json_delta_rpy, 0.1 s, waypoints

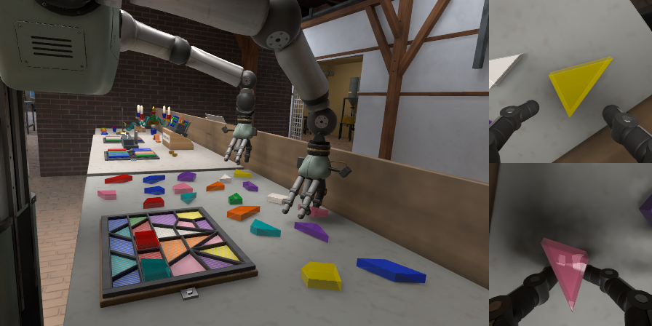R 625 -29 26, -3 -2 -100, -86 -51 4, 21, tips 0 -21 145, 23 95 135, 0 18 146, -23 95 135. L 571 441 70, -2 -4 -100, 66 75 -4, 64, tips 0 42 145, 23 -103 129, 0 -39 147, -23 -103 129. Base. Camera 190 -743 298, 31 93 -19, 95 -30 5

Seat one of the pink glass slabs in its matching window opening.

{"right": {"position": {"x": -1.4, "y": -0.4, "z": 25.2}, "rotation": {"roll": 0.0, "pitch": 0.0, "yaw": -0.1}, "grip": 0.05, "thumb": {"thumb_x": 0.0, "thumb_y": 5.0, "thumb_z": -2.0}, "index": {"index_x": 0.0, "index_y": -6.1, "index_z": 4.2}, "middle": {"middle_x": 0.0, "middle_y": -7.0, "middle_z": -2.0}, "ring": {"ring_x": 0.0, "ring_y": -6.1, "ring_z": 4.2}}, "left": {"position": {"x": 0.1, "y": 0.3, "z": 0.0}, "thumb": {"thumb_x": 0.0, "thumb_y": -0.4, "thumb_z": 0.0}, "index": {"index_x": 0.0, "index_y": 0.1, "index_z": 0.1}, "middle": {"middle_x": 0.0, "middle_y": -0.4, "middle_z": 0.0}, "ring": {"ring_x": 0.0, "ring_y": 0.2, "ring_z": 0.4}}, "base": {"forward": 0.5, "left": 0.0, "turn_left": 0.0}}
